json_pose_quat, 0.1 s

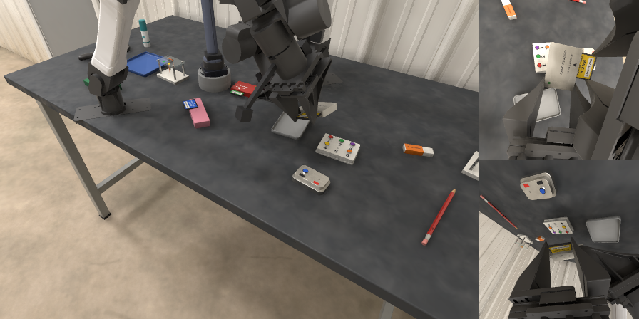R 381 105 111, 8 57 -82, -82 -42 -38, 42. L 323 137 100, 61 28 -74, 44 -90 2, 49. Camera 804 -150 442, -70 20 -68, 27 96 0
{"right": {"position": [0.381, 0.105, 0.111], "rotation": [0.285, -0.837, 0.454, 0.104], "gripper": 0.042}, "left": {"position": [0.323, 0.137, 0.100], "rotation": [0.074, -0.909, -0.213, -0.352], "gripper": 0.049}}

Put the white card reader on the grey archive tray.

{"right": {"position": [0.380, 0.106, 0.111], "rotation": [0.286, -0.838, 0.452, 0.104], "gripper": 0.032}, "left": {"rotation": [0.071, -0.909, -0.213, -0.352], "gripper": 0.039}}
